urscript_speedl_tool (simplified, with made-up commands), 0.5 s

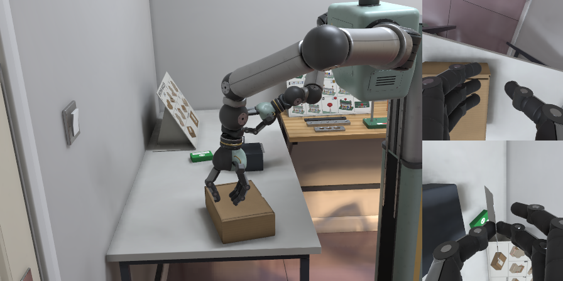R 84 637 1849, -87 50 -4, -50 -87 -2, 0, tips 0 -3 142, 23 31 146, 0 10 144, -23 31 147. L 6 631 1262, -13 99 -4, -97 -14 -20, 30, tips 0 25 145, 23 -23 146, 0 -23 147, -23 -23 146. Base. Camera 1598, -2 34 94, 100 6 0

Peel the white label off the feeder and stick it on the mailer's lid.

right: speedl(in_tool([0.238, 0.097, 0.089, 0.00, 0.07, -0.04]), a=5)
right: rq_move(255)
right: set_thumb([0.000, 0.000, 0.000])
right: set_index([0.000, 0.000, 0.000])
right: set_middle([0.000, 0.000, 0.000])
right: set_ring([0.000, 0.000, 0.000])
left: speedl(in_tool([0.001, 0.000, 0.000, 0.00, 0.00, 0.00]), a=5)
left: rq_move(195)
left: set_thumb([0.000, 0.000, 0.000])
left: set_index([0.000, 0.000, 0.000])
left: set_middle([0.000, 0.000, 0.000])
left: set_ring([0.000, 0.000, 0.000])
set_base([0.000, 0.000, 0.000])
